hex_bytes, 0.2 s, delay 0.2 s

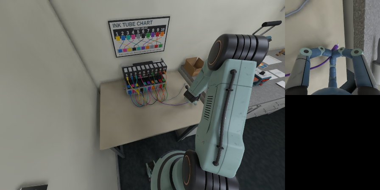R 424 671 490, 46 77 44, 88 -32 -36, 1, tips 0 -10 132, 5 3 130, -8 6 132. Base. Head -14 52. Camera 1556, 0 78 62, 100 0 0

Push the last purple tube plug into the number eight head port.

8CB78F5F68BD8B66ECFFF80081C7EA7D97F47E88277EE7E3800800800800800
